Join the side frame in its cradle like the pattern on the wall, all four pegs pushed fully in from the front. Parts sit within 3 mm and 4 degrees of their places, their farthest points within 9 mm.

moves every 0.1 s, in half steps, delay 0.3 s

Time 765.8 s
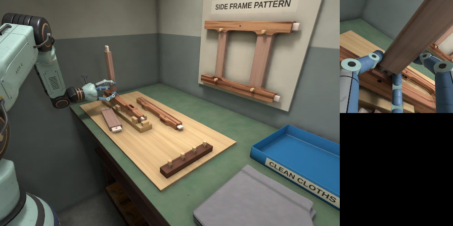C526 R424583494576505565565490424047t500467650i527523649m479514647e396508408

R503470497499502501500
R520466489500510511500
R540468481501520521500
R560472473499530531500
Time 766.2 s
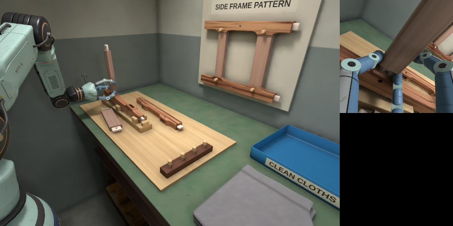C526 R424582494576505564565490424047t500467650i528523649m480514647e396506408

R574478465499538540500t500518496i499493499m506501498
R582484458497542544500i504497500m504501499
R583488457499544545500t500521495i506497500m499498500
R582492458500544547500t500519496i504495500m497494500
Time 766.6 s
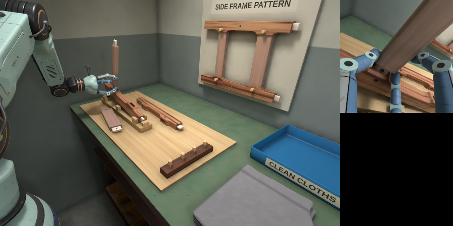C526 R430574491582517555556500417047t500460650i525519648m480511647e399497404

R583496457500544550500i502493499m496493500
R583500454501542551500t500515497i498491499m504498498
R585504453503542550500
R588510447503542550500
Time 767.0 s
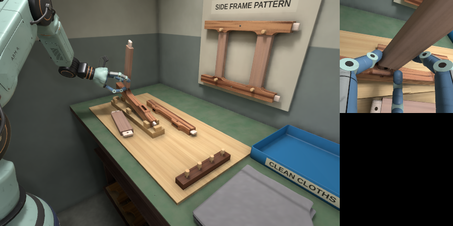C526 R444572483585542533531513406047t500465649i529521649m482514647e408488398

R591520444503542550500
R594534436504544548500
R598550432504544548500
R577560436507542551500
